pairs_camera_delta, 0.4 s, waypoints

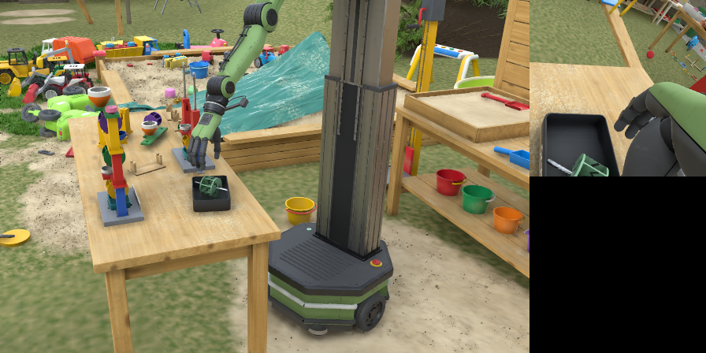R -166 -50 1668, 1 92 40, -47 36 -81, 68, tips 15 5 124, 21 88 125, 4 88 125, -13 89 122. Base. Camera 776, 1 -91 -42

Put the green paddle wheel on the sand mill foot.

position x=-42 y=-137 z=+39 rotation rx=+8.4 ry=+11.9 rz=-2.7 grip=+10 thumb thumb_x=+0 thumb_y=-6 thumb_z=+0 index index_x=+0 index_y=+5 index_z=+0 middle middle_x=+0 middle_y=+5 middle_z=+0 ring ring_x=+0 ring_y=+4 ring_z=+0 | base forward=+0 left=+0 turn_left=+0.0
